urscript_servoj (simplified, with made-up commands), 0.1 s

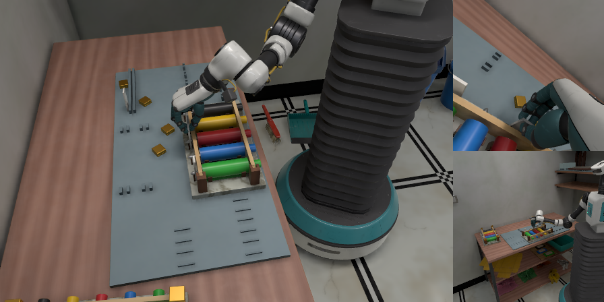R joints 24 18 81 -18 -82 56, 523 -459 922, 3 -7 -100, 48 -87 8, 0, tips 14 40 123, 23 54 125, 3 54 125, -10 43 56, -22 42 51. Torso joints 408. Base. Camera 1183 -110 1621, -64 -23 -73, -34 94 -1
servoj([0.4213, 0.3185, 1.4160, -0.3072, -1.4356, 0.9729])
rq_move(255)
set_thumb([0.014, 0.040, 0.123])
set_index([0.023, 0.054, 0.125])
set_middle([0.003, 0.054, 0.125])
set_ring([-0.010, 0.043, 0.056])
set_little([-0.022, 0.042, 0.051])
set_torso([0.408])
set_base([0.000, 0.000, 0.0000])

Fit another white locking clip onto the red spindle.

servoj([0.4227, 0.3169, 1.4153, -0.3102, -1.4388, 0.9724])
set_thumb([0.015, 0.046, 0.121])
set_index([0.023, 0.051, 0.124])
set_middle([0.004, 0.051, 0.123])
set_ring([-0.011, 0.042, 0.056])
set_little([-0.021, 0.041, 0.051])
set_base([0.000, 0.000, 0.0001])
